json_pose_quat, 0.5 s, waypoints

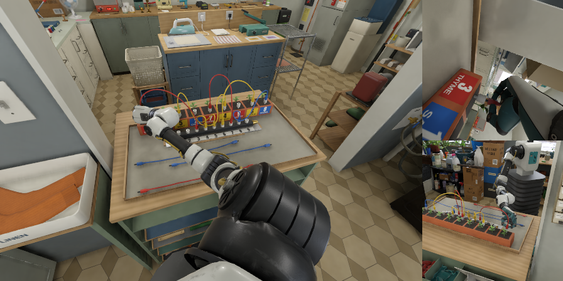R 638 -533 123, 65 -67 -36, 72 70 1, 1, tips 16 35 105, 19 57 107, 7 45 63, -10 43 55, -22 42 51. Base. Head -62 45. Camera 37 -75 645, 32 -62 -71, -88 -47 2
{"arm": {"position": [0.638, -0.533, 0.123], "rotation": [0.522, 0.325, 0.759, -0.215], "gripper": 0.001, "thumb": [0.016, 0.035, 0.105], "index": [0.019, 0.057, 0.107], "middle": [0.007, 0.045, 0.063], "ring": [-0.010, 0.043, 0.055], "little": [-0.022, 0.042, 0.051]}, "base": [0.000, 0.000, 0.000], "head": [-1.078, 0.785]}

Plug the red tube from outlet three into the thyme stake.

{"arm": {"position": [0.637, -0.534, 0.122], "rotation": [0.517, 0.326, 0.762, -0.215], "gripper": 0.002, "thumb": [0.016, 0.033, 0.105], "index": [0.019, 0.059, 0.107], "ring": [-0.010, 0.043, 0.056], "little": [-0.021, 0.042, 0.051]}, "base": [0.000, 0.000, 0.001], "head": [-1.077, 0.785]}
